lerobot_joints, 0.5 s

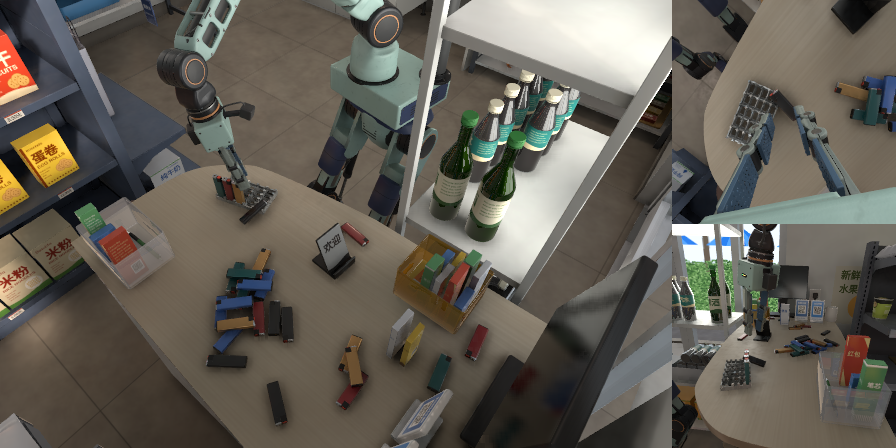R joints 17 41 33 85 -13 68 -138, 539 81 143, -17 13 -98, 44 90 4, 32. Torso joints 383. Base. Camera 874 769 866, -43 -47 -77, -74 67 0
{"j1.pos": 17.4, "j2.pos": 41.4, "j3.pos": 33.2, "j4.pos": 85.0, "j5.pos": -12.9, "j6.pos": 67.9, "j7.pos": -137.9, "grip.pos": 23, "t1.pos": 382.8, "forward.pos": 0.0, "left.pos": 0.0, "turn_left.pos": 0.0}

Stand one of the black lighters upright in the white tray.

{"j1.pos": 15.0, "j2.pos": 55.1, "j3.pos": 35.1, "j4.pos": 78.3, "j5.pos": -21.9, "j6.pos": 68.0, "j7.pos": -158.7, "grip.pos": 23, "t1.pos": 382.9, "forward.pos": 0.0, "left.pos": 0.1, "turn_left.pos": 0.0}
